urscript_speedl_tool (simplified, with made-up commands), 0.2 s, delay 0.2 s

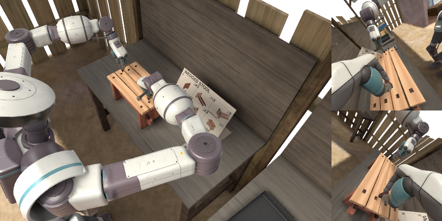R -100 1057 931, 16 97 16, -56 -4 83, 0, tips 22 43 153, 25 70 155, 9 56 78. L -270 1042 1145, 2 100 -2, -70 3 71, 0, tips 22 -45 153, 24 -72 155, 9 -56 79. Base. Camera 1323, 0 79 61, 100 0 0

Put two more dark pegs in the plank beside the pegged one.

right: speedl(in_tool([0.000, 0.000, 0.000, 0.00, 0.00, 0.00]), a=5)
right: rq_move(255)
right: set_thumb([0.000, 0.000, 0.000])
right: set_index([0.000, 0.000, 0.000])
right: set_middle([0.000, 0.000, 0.000])
left: speedl(in_tool([-0.001, 0.014, 0.020, 0.00, 0.00, 0.00]), a=5)
left: rq_move(255)
left: set_thumb([0.000, 0.000, 0.000])
left: set_index([0.000, 0.000, 0.000])
left: set_middle([0.000, 0.000, 0.000])
set_base([0.000, 0.000, 0.00])
